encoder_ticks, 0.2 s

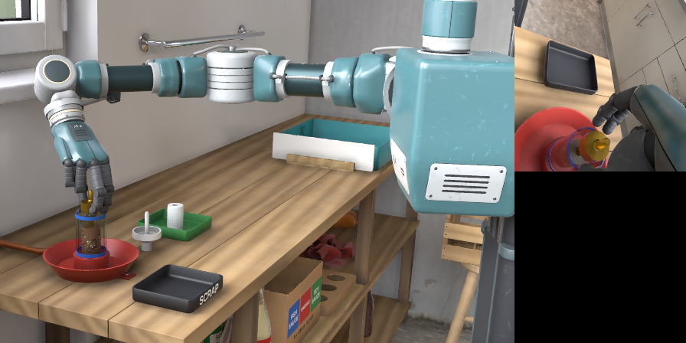R joints 87 26 -89 49 123 -99 -105, 604 -120 123, 1 0 -100, -64 77 -1, 44, tips 16 17 124, 23 77 125, 6 75 125, -10 41 59, -22 40 54. Torso joints 622. Base. Camera 306 1106 502, 1 -97 -25, -100 -2 4
3043,2340,1041,2603,3448,927,859,44,16,17,124,23,77,125,6,75,125,-10,41,59,-22,40,54,622,0,0,2048

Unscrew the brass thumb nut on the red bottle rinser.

3039,2367,1048,2642,3452,966,920,43,15,18,125,23,76,125,6,75,125,-10,40,65,-21,39,57,623,0,0,2048
